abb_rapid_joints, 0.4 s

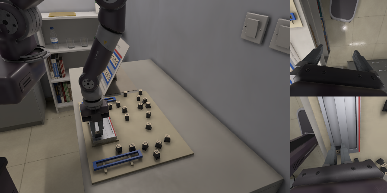R joints 94 44 47 114 0 -25 70, 48 -371 868, 0 1 -100, 27 -96 -1, 17. L joints -35 27 25 106 0 23 35, 350 -16 1031, 0 0 -100, 0 100 0, 94. Torso joints 854. Base. Camera -559 -495 1381, 86 -8 -51, -9 -100 2
T_ROB_R: MoveAbsJ [94.0,44.4,47.3,114.0,-0.2,-25.5,70.4], vmax, fine, tool0;
T_ROB_R: g_MoveTo 17.1;
T_ROB_L: MoveAbsJ [-35.1,26.7,24.8,105.7,0.0,22.9,35.1], vmax, fine, tool0;
T_ROB_L: g_MoveTo 94.0;
Set_torso [854.0];
Set_base [0.0,0.0,0.0];

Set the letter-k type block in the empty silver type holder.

T_ROB_R: MoveAbsJ [94.0,44.4,47.3,114.0,-0.2,-25.4,70.4], vmax, fine, tool0;
T_ROB_R: g_MoveTo 28.1;
Set_base [-0.1,0.0,0.0];
